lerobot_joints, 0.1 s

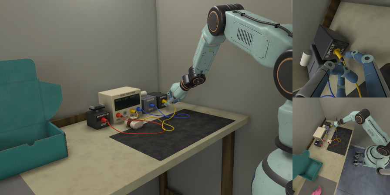R joints 30 57 75 101 25 61, 700 -314 46, 77 -1 -64, -64 1 -77, 31, tips 0 28 101, 19 10 146, -19 11 147. Torso joints 290. Base. Camera -155 630 391, 71 -66 -24, -69 -73 -5
{"j1.pos": 30.2, "j2.pos": 56.8, "j3.pos": 74.6, "j4.pos": 100.8, "j5.pos": 25.1, "j6.pos": 61.0, "grip.pos": 22, "thumb_x.pos": 0.0, "thumb_y.pos": 27.7, "thumb_z.pos": 100.7, "index_x.pos": 18.9, "index_y.pos": 10.2, "index_z.pos": 146.2, "middle_x.pos": -18.8, "middle_y.pos": 10.5, "middle_z.pos": 146.7, "t1.pos": 290.1, "forward.pos": 0.0, "left.pos": 0.0, "turn_left.pos": 0.0}

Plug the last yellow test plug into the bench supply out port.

{"j1.pos": 30.3, "j2.pos": 56.7, "j3.pos": 74.8, "j4.pos": 101.0, "j5.pos": 25.1, "j6.pos": 60.8, "grip.pos": 22, "thumb_x.pos": 0.0, "thumb_y.pos": 28.7, "thumb_z.pos": 102.1, "index_x.pos": 18.7, "index_y.pos": 10.2, "index_z.pos": 146.2, "middle_x.pos": -18.8, "middle_y.pos": 10.2, "middle_z.pos": 146.2, "t1.pos": 290.1, "forward.pos": 0.1, "left.pos": 0.0, "turn_left.pos": 0.0}
